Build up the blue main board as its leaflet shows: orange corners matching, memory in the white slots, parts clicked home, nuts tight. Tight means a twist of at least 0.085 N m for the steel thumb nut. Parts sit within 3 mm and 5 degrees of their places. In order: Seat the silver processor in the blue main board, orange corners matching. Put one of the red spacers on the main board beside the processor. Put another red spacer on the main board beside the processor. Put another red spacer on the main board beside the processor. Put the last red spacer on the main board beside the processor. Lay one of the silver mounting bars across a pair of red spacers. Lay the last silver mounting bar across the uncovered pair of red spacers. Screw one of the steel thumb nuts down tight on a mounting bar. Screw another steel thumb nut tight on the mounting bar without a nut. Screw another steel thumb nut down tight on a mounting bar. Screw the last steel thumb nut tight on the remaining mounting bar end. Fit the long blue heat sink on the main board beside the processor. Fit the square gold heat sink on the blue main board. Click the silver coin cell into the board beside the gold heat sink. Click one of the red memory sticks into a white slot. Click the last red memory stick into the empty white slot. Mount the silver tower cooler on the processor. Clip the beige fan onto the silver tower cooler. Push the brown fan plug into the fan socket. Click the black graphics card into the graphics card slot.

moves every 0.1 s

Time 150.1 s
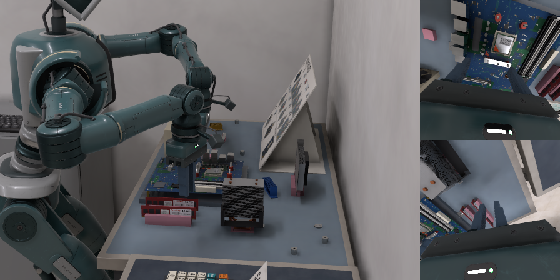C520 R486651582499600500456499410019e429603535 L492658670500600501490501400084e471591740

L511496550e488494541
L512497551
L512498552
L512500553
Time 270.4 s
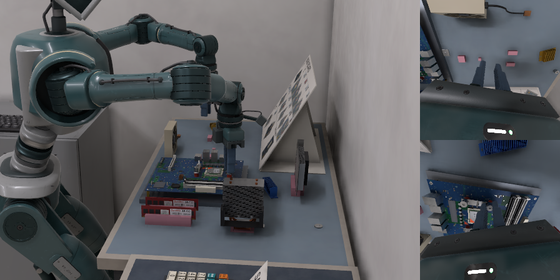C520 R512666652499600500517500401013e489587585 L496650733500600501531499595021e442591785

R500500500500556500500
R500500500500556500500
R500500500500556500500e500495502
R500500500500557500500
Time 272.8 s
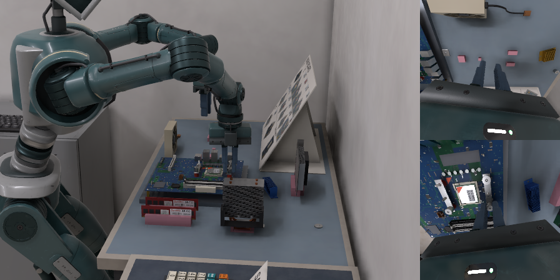C520 R512666652499600500600501496013e488575591 L496649733500600501531499595021e442591785

R500500500500512500500
hold
hold
R500500500500499500510
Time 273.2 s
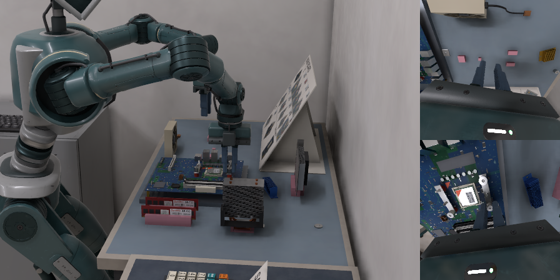C520 R512666652499600500600501491013e488574591 L496649733500600501531499595021e442591785

hold
hold
hold
R500500500500497500500
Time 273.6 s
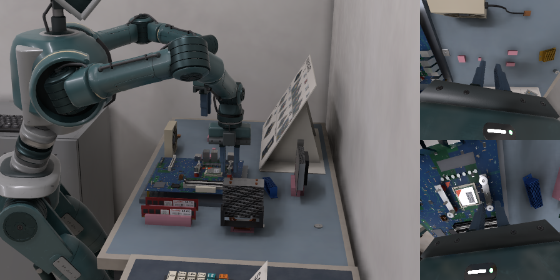C520 R512666652499600500600501492023e488574591 L496649733500600501531499595021e442591785

R500500500500477500500
R500500500500456500500
R500500499500446500500e501506497
R500500500500443500500
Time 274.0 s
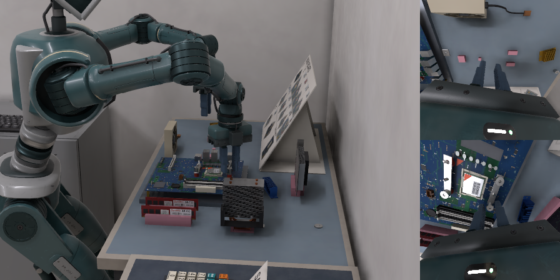C520 R512666652499600500585501553023e488576590 L496649733500600501531499595021e442591785

R500500500500443500500
R500500500500444500500
R501500500500444500500
R500500500500444500500e500504498
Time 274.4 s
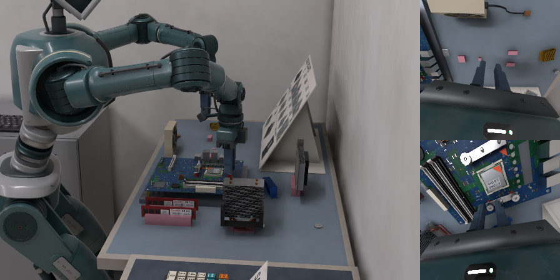C520 R512666652499600500519500598023e489580588 L496649733500600501531499595021e442591785

R500500500500444500500
R500500500500443499500
R500500500500443500500
R500500500500444500500e500503497
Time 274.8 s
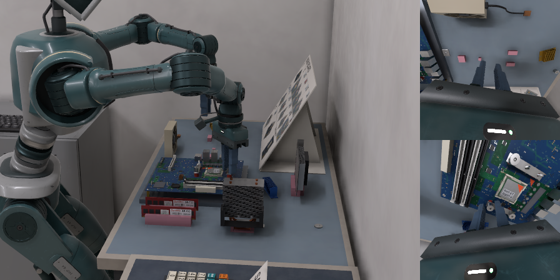C520 R512666652499600500440500580023e489582587 L496649733500600501531499595021e442591785

R500500500500443500500
R500500500500443500500
R500500500500444500500
R500500500500444500500
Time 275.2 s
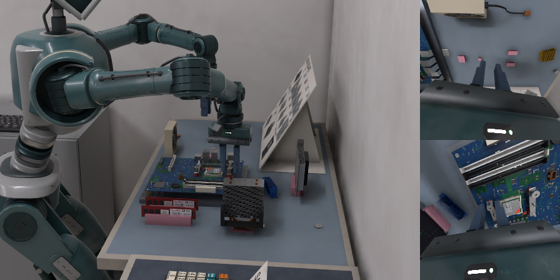C520 R512666652499600500400499510023e489584586 L496650733500600501531499595021e442591785

R500500500500443500500e500502499
R500500500500443500500
R500500500500444500500
R500501500500444500500
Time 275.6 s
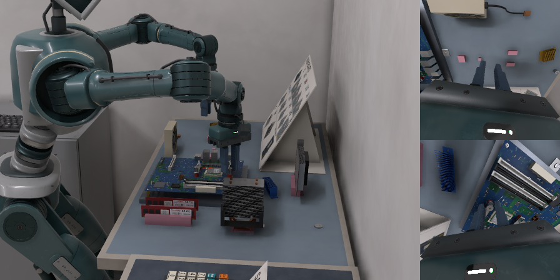C520 R512666652499600500426499433023e489586585 L496649733500600501531499595021e442591785

R500500500500443500500e500501500
R500500500500444500500
R500500500500444500500
R500500500500444500500
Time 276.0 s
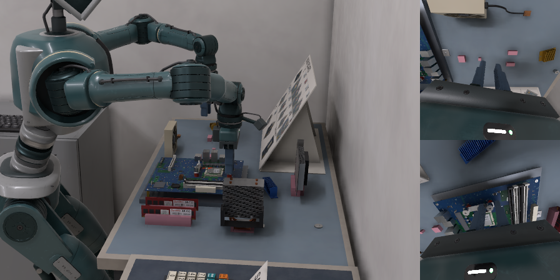C520 R512666652499600500500500400023e489587585 L496649733500600501531499595021e442591785

R500500500500443500500
R500500500499444500500e501501502
R500500500500444500500
R500500500500447500500
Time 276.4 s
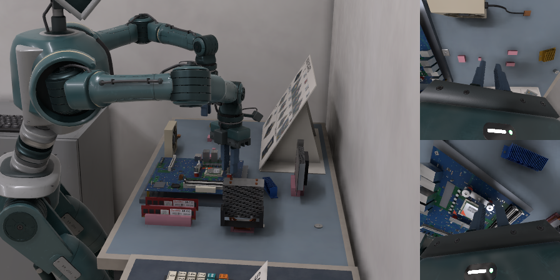C520 R512666652499600500573501432023e489588584 L496649733500600501531499595021e442591785

R500500500500467500500
R500500500500487500500
hold
hold
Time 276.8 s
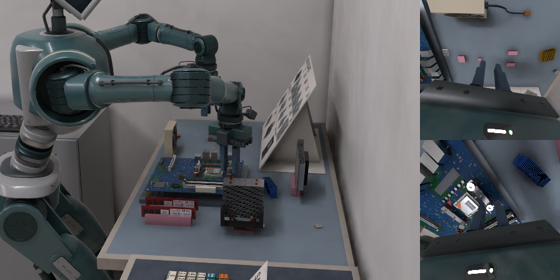C520 R512666652499600500586501448023e489589584 L496649733500600501531499595021e442591785

R500500500500501500486
hold
hold
hold
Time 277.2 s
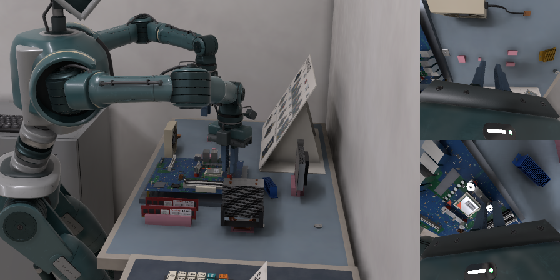C520 R512666652499600500585501448013e489589584 L496649733500600501531499595021e442591785

R500500500500504500500
R500500500500523500495
R500500500500543500500e500495502
R500500500500554500500
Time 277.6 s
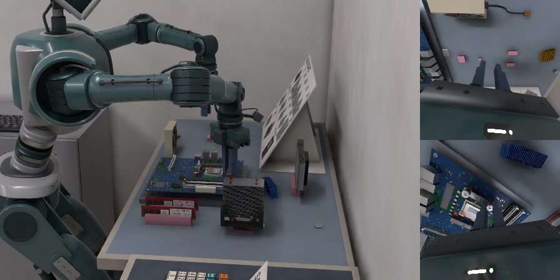C520 R512666652499600500556501417013e489588584 L496650733500600501531499595021e442591785

R500500500500556500500
R500500500500556500500
R500500500500556500500e500495502
R500500500500556500500
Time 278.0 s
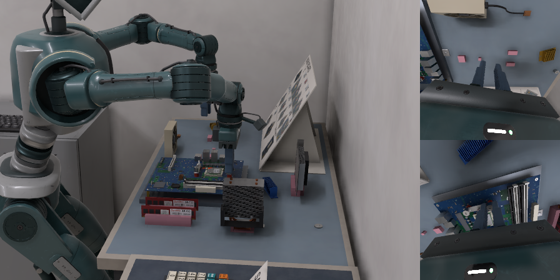C520 R512666652499600500476500403013e489587585 L496649733500600501531499595021e442591785

R500500500500556500500
R500500500500556500500
R500500499500556500500e500495502
R500500499500556500500
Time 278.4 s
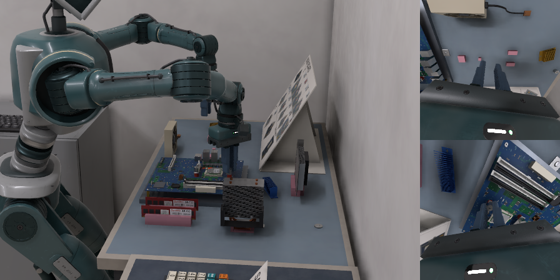C520 R512666652499600500413499451013e489586585 L496649733500600501531499595021e442591785

R500500499500557500500
R500500499500558500500e500496503
R500500499500557500500
R500500500500556500500
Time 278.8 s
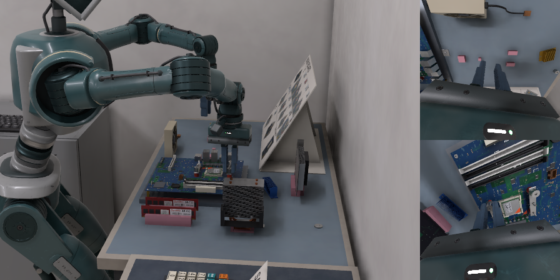C520 R512666652499600500405499532012e489584586 L496650733500600501531499595021e442591785

R500500500500557500500e500494503
R500500500500557500500
R500500500500556500500
R500500500500556500500
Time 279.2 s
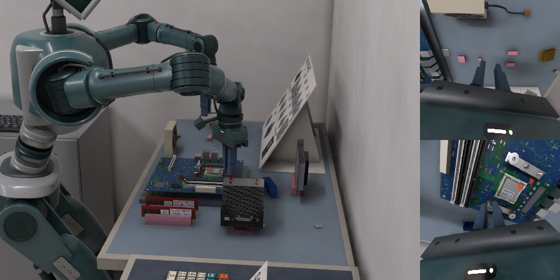C520 R512666652499600500460500592012e489582587 L496649733500600501531499595021e442591785

R500500500500557500500e499492503
R500500500500557500500
R500500500500556500500
R500500500500557500500
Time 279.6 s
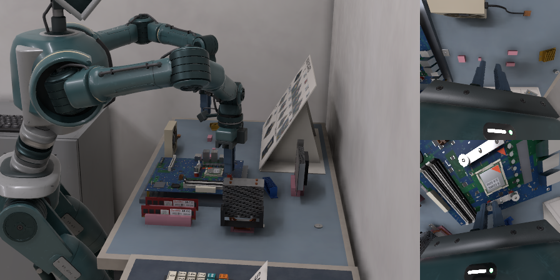C520 R512666652499600500541500591012e489579588 L496649733500600501531499595021e442591785

R500500500500557500500
R500500500500556500500e499491505
R500500500500556500500
R500500499500556500500
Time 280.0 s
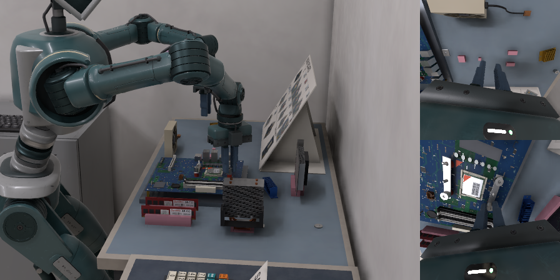C520 R512666652499600500595501530012e488576590 L496649733500600501531499595021e442591785

R500500499500552500500
R500499499500532500500
R500499499500513500500
hold
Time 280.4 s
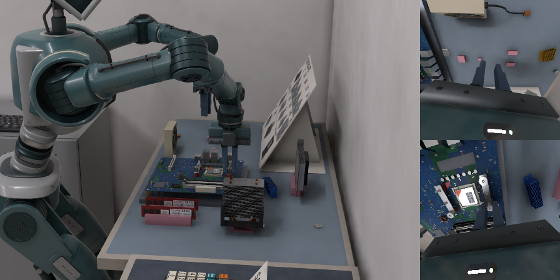C520 R512666652499600500600501491012e488575591 L496650733500600501531499595021e442591785

hold
R500499499500500500510
hold
R500500500
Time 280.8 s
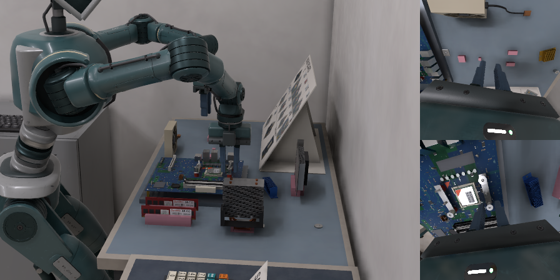C520 R512666652499600500600501491022e488575591 L496649733500600501531499595021e442591785

hold
R500501501500495500500
R500500500500476500500
R500500500500456500500
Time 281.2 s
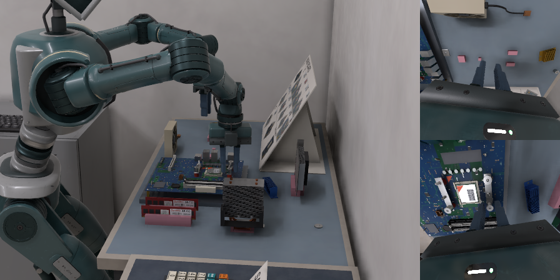C520 R512666652499600500599501514022e488576590 L496649733500600501531499595021e442591785

R500500500500446500500e501506497
R500500500500444500500
R500500500500444500500
R500500500500444500500
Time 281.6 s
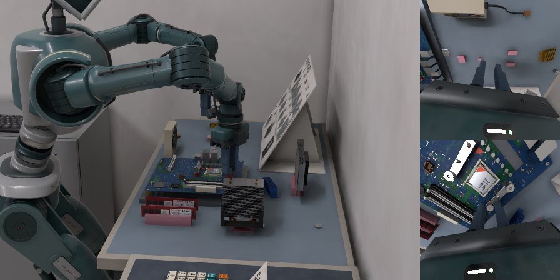C520 R512666652499600500558501582022e489579589 L496649733500600501531499595021e442591785

R500500500500443500500e500504497
R500500500500443500500
R500500500500444500500
R500500500500444499500
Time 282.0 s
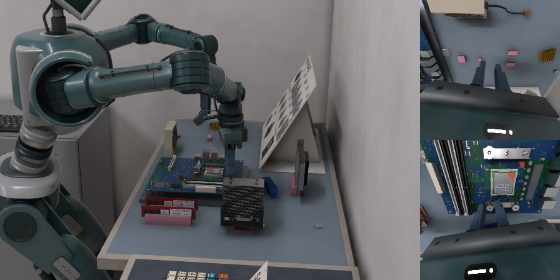C520 R512666652499600500478500598022e489581588 L496649733500600501531499595021e442591785

R500500499500444499500
R500500500500444500500e500503498
R500500500500444500500
R500500500500444500500
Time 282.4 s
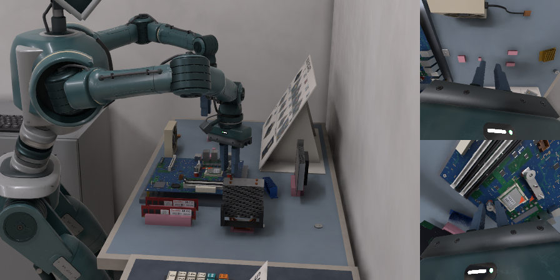C520 R512666652499600500414500551022e489583586 L496649733500600501531499595021e442591785

R500500500500444500500
R500500500500443500500e500502499
R500500500500444500500
R500500500500444500500
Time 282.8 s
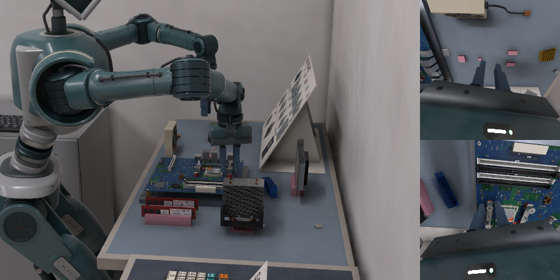C520 R512666652499600500405499470022e489585586 L496649733500600501531499595021e442591785

R500500500500445500500
R500500500500444500500
R500500500500444500500e500500500
R500500500500444500500
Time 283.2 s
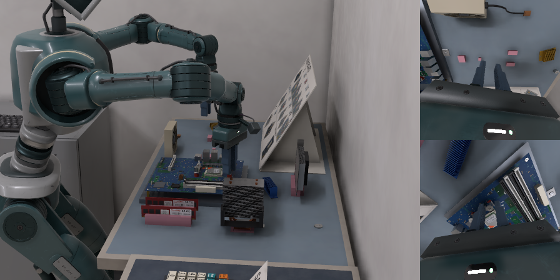C520 R512666652499600500457500410022e489586585 L496649733500600501531499595021e442591785

R500500501500444500500
R500500500500444500500
R501500500500444500500
R500500500500444500500e500501500
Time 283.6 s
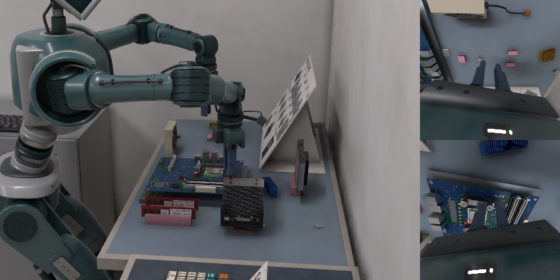C520 R512666652499600500538501408022e489588584 L496649733500600501531499595021e442591785

R500500500500445500500
R500500500500448499500
R500500500500467499500
R500500500500488500500
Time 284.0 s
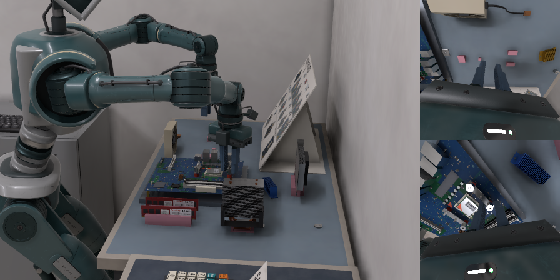C520 R512666652499600500584501445022e489589584 L496649733500600501531499595021e442591785

hold
hold
R500500500499501500486
hold
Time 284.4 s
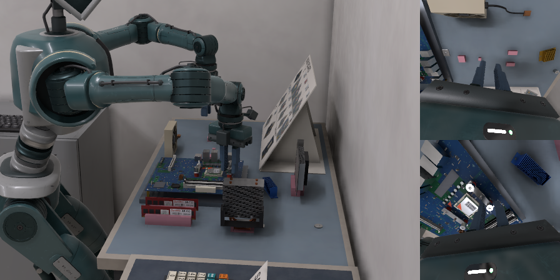C520 R512666652499600500584501445018e489589584 L496649733500600501531499595021e442591785

R500500500500500500500
hold
R500500500500504500500
R500500500500523500495
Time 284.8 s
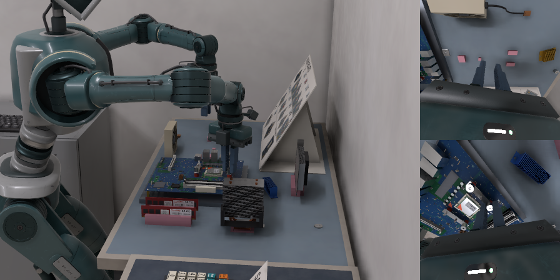C520 R512666652499600500580501440013e489589584 L496649733500600501531499595021e442591785

R500500500500543500500e500496501
R500500500500554500500
R500500500500556500500
R500500500500556500500
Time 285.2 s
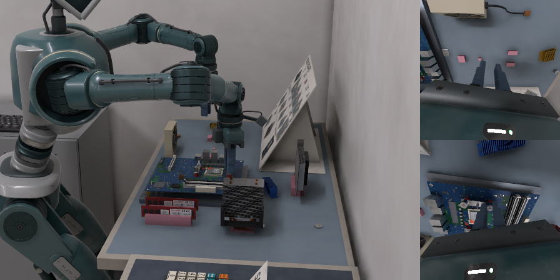C520 R512666652499600500515500401013e489588585 L496649733500600501531499595021e442591785

R500500500500555500500e500496502
R500500500500557500500
R500500500500557500500
R500500500500556500500e500495502
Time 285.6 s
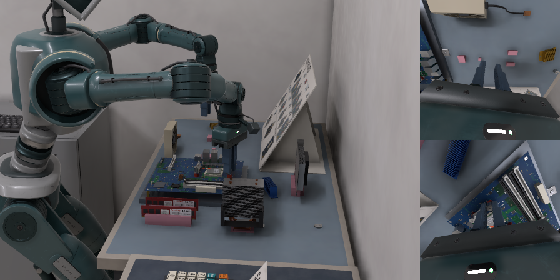C520 R512666652499600500437499422013e489587585 L496649733500600501531499595021e442591785

R500500500500556500500
R500500500500556500500
R500500500500557500500
R500500500500556500500e500495503
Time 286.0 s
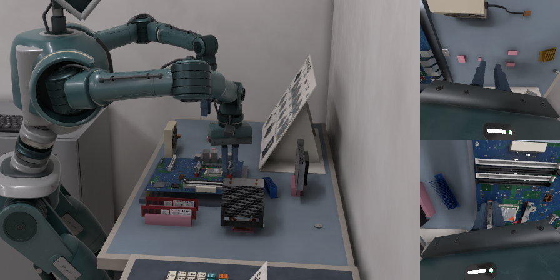C520 R512666652499600500400499493013e489585586 L496649733500600501531499595021e442591785

R500500500500556500500
R500500500500557500500
R500500500500557500500
R500500500500556500500e500493504
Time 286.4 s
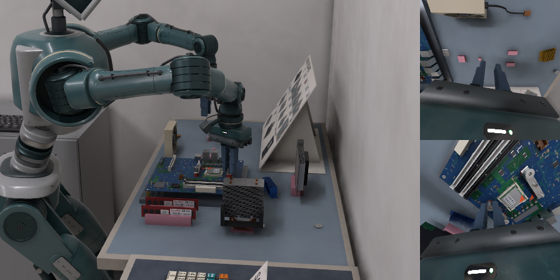C520 R512666652499600500427499569013e489584586 L496649733500600501531499595021e442591785

R500500500500556500500
R500500500500556500500
R500500500500557500500
R500500500500557500500
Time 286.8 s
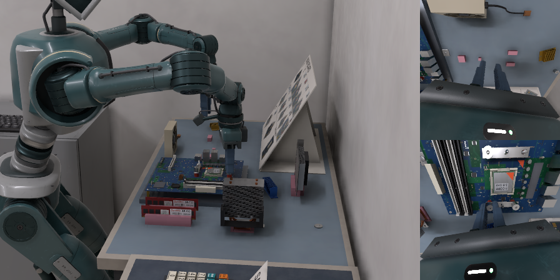C520 R512666652499600500501500600014e489581587 L496649733500600501531499595021e442591785

R500500500500557500500e499492504
R500500500500557500500
R500500500500557500500
R500500500500556501500
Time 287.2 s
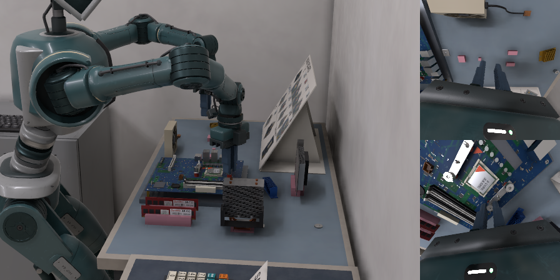C520 R512666652499600500574500567014e489578589 L496649733500600501531499595021e442591785

R500500500500557500500
R500500500500557500500e499490506
R500500500500553500500
R500500500500534500500
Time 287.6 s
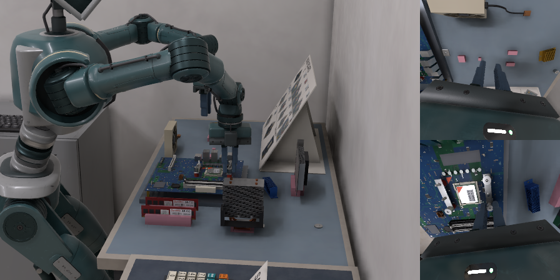C520 R512666652499600500600501496013e488575591 L496649733500600501531499595021e442591785

R500500500500513500500
hold
hold
R500498500
R500497500
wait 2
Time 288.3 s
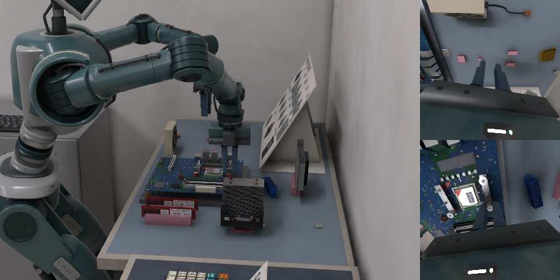C520 R512666652499600500600501491013e488575591 L496650733500600501531499595021e442591785

R500497500500500500510 L501494504500497500508
R500497500500500500508 L504491511500492500500
L511497525500481500500
R500499499 L517507538500470500500
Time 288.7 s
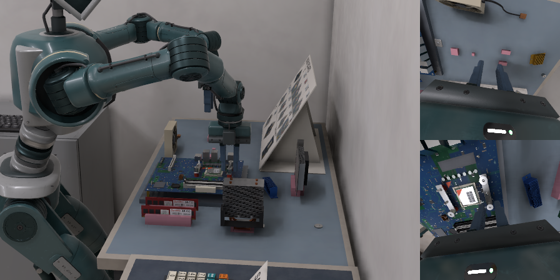C520 R512665652499600500600501491021e488574591 L499648740500600501512499599029e441591786

R500493500 L519513547500464500500e491505507
R499487498 L520515550500462499500e492504506
R495483488 L520514550500462499500e497506503
R490483476 L521515550500462500500e500505500
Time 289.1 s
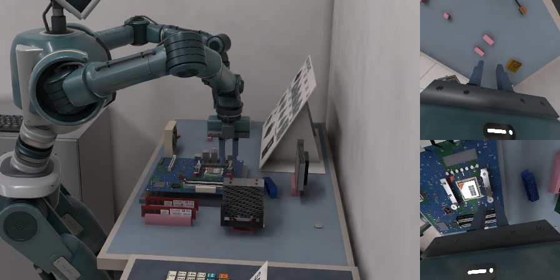C520 R511660649499600500600501491021e486572588 L507654761499600500457500590029e438593788

R486484463 L521515550501461500500
R483487455 L521514549501461499500
R482487452e472507449 L521514549501461499500
R482488452e469518448 L520514549501463500500
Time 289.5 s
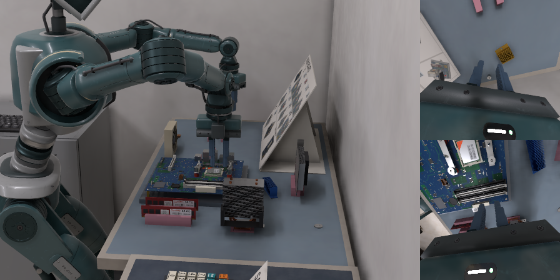C520 R504654630500600500600501491021e476571569 L516660783499600501415499552029e441597786

R482488452e465523450 L519514546501465500500
R482488452e461528453 L518514541501468499500
R482488452e458526459 L513512530501476499500
R482488451e455525465 L508511517501486499500
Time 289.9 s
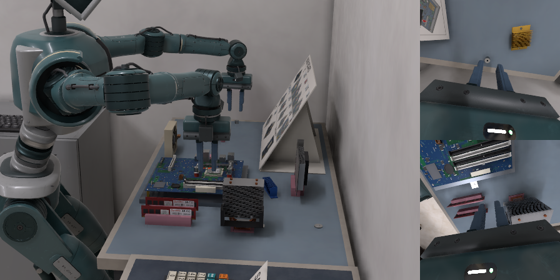C520 R497648610500600501600500492021e460582548 L522666798499600501401499513029e450601778

R481487450 L504508508500494499500
R482488451
R483489454
R484491457
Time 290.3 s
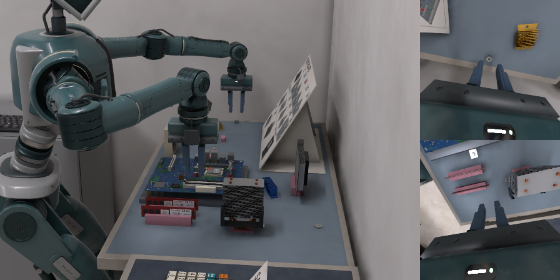C520 R489643590500600501600500492021e439595537 L523667799500600500401500510029e452603776

R488496468
R492501480
R497502490
hold
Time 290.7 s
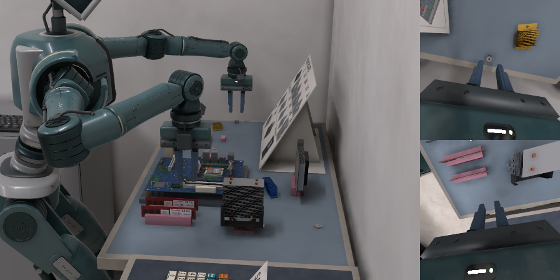C520 R486643582499600501600501492021e430603535 L523667799500600501401500510029e452603777

hold
hold
L502506498
L503513497
L502518497499500501500
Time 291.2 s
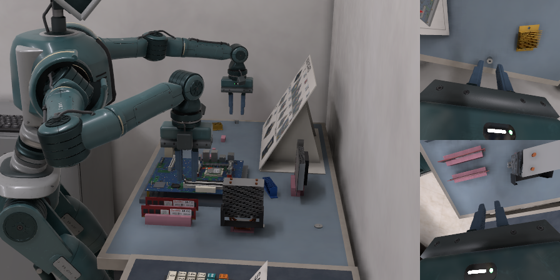C520 R487643582499600500600501492021e431602535 L524670798500600500401500510029e453604775

L501518499
L500515499
L500510500
L500505501
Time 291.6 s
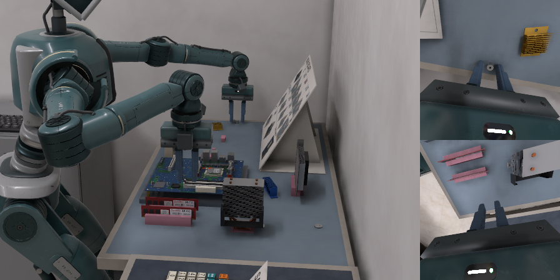C520 R487643582499600500600501492021e431602535 L524676798499600500401499510029e455608772

hold
L500500500
hold
hold
